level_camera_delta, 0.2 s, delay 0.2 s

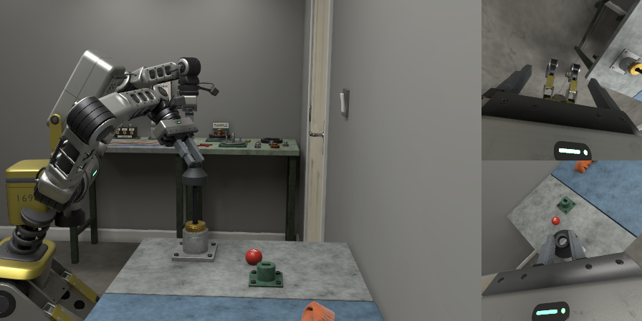R -118 235 1315, 55 72 -42, -61 0 -79, 26. L -165 205 1650, 0 100 0, 13 0 -99, 110. Base. Camera 1294, 0 18 98, 100 -1 0

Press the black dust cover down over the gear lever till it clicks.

R500555501500500500474 B500500500
